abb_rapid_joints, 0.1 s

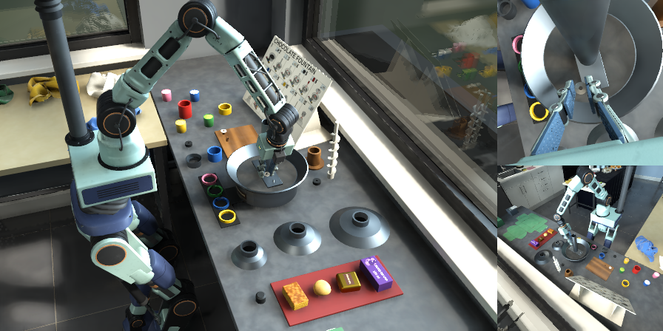R joints 8 38 -22 109 41 54 35, 452 -96 893, -1 37 -93, 100 -3 -2, 21. Torso joints 372. Base. Camera -76 -1336 1971, 28 74 -62, 94 -35 0
MoveAbsJ [7.8,37.7,-21.7,109.0,41.1,54.3,35.1], vmax, fine, tool0;
g_MoveTo 20.6;
Set_torso [372.2];
Set_base [0.0,0.0,0.0];

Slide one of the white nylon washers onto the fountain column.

MoveAbsJ [8.4,41.4,-20.4,105.4,42.8,53.7,35.0], vmax, fine, tool0;
g_MoveTo 16.0;
Set_base [0.0,0.2,0.0];
